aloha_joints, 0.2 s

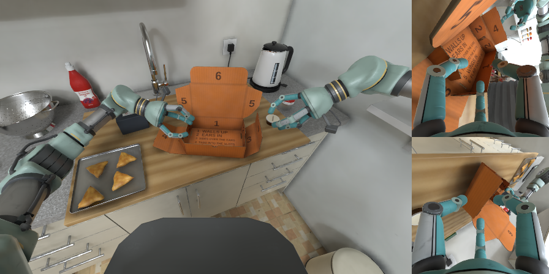R joints 107 60 -113 92 -56 69 88, 513 -233 167, 6 73 -68, 3 68 74, 56, tips 0 -36 147, 31 18 147, -31 18 147. L joints 61 34 -56 73 -77 88 -101, 546 64 118, -16 -93 -34, -6 -34 94, 53, tips 0 34 147, 30 -17 147, -30 -17 147. Torso joints 402. Base. Head 0 47. Camera 105 -1 527, 68 0 -73, 0 -100 0
[1.066, 0.588, -0.975, 1.271, -1.351, 1.539, -1.767, 0.37, 0.000, 0.034, 0.147, 0.030, -0.017, 0.147, -0.030, -0.017, 0.147, 1.868, 1.045, -1.975, 1.613, -0.976, 1.201, 1.543, 0.39, 0.000, -0.036, 0.147, 0.031, 0.018, 0.147, -0.031, 0.018, 0.147, 0.402, 0.000, 0.000, 0.000, 0.000, 0.818]

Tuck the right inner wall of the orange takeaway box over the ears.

[1.052, 0.584, -0.974, 1.268, -1.351, 1.530, -1.775, 0.45, 0.000, 0.033, 0.147, 0.032, -0.023, 0.148, -0.036, -0.027, 0.148, 1.773, 1.034, -1.972, 1.603, -0.952, 1.109, 1.547, 0.39, 0.000, -0.036, 0.147, 0.031, 0.018, 0.147, -0.031, 0.018, 0.147, 0.402, 0.000, 0.000, 0.000, -0.003, 0.818]
